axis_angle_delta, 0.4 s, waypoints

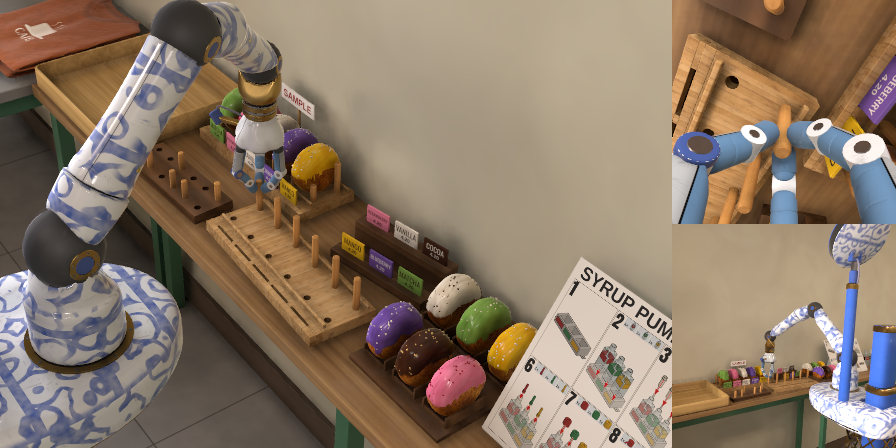R 509 197 83, -2 0 -100, 100 -7 -2, 7, tips 0 -13 146, 10 6 146, -10 6 146. Base. Camera -320 -1092 1170, 49 62 -61, 80 -60 3

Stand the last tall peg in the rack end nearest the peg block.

position: 0.0 0.0 0.0; gripper: 1.6; thumb: 0.0 -0.5 0.1; index: 0.4 0.2 0.1; middle: -0.4 0.2 0.0
base: 0.0 0.0 0.0
